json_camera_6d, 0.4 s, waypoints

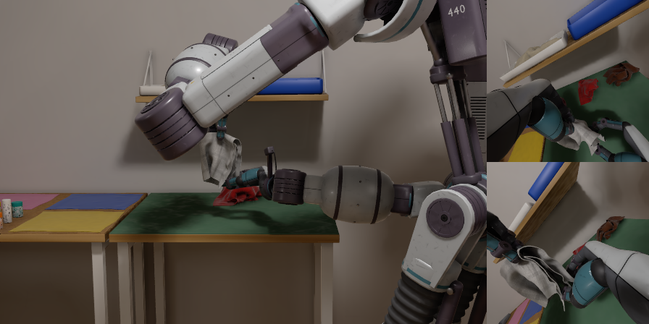R -40 55 1971, -90 13 42, 41 -14 90, 16, tips 22 40 152, 30 77 154, 6 76 154. L -65 -81 1957, 1 99 15, 22 15 -96, 0, tips 20 -45 153, 30 -62 155, 6 -63 154. Base. Camera 1202, -1 -99 -14
{"right": {"position": [-0.040, 0.055, 1.971], "rotation": [-0.174, -0.982, -0.071, 0.407, -0.137, 0.903], "gripper": 0.016, "thumb": [0.022, 0.040, 0.152], "index": [0.030, 0.077, 0.154], "middle": [0.006, 0.076, 0.154]}, "left": {"position": [-0.065, -0.081, 1.957], "rotation": [0.976, -0.043, 0.215, 0.219, 0.146, -0.965], "gripper": 0.000, "thumb": [0.020, -0.045, 0.153], "index": [0.030, -0.062, 0.155], "middle": [0.006, -0.063, 0.154]}, "base": [0.000, 0.000, 0.000]}

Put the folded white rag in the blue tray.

{"right": {"position": [-0.034, 0.056, 1.970], "rotation": [-0.174, -0.982, -0.080, 0.407, -0.145, 0.902], "gripper": 0.018, "thumb": [0.022, 0.038, 0.153], "index": [0.030, 0.077, 0.155], "middle": [0.006, 0.076, 0.154]}, "left": {"position": [-0.065, -0.081, 1.957], "rotation": [0.976, -0.043, 0.215, 0.219, 0.146, -0.965], "gripper": 0.000, "thumb": [0.023, -0.065, 0.147], "index": [0.029, -0.049, 0.149], "middle": [0.006, -0.058, 0.151]}, "base": [0.000, 0.000, 0.000]}
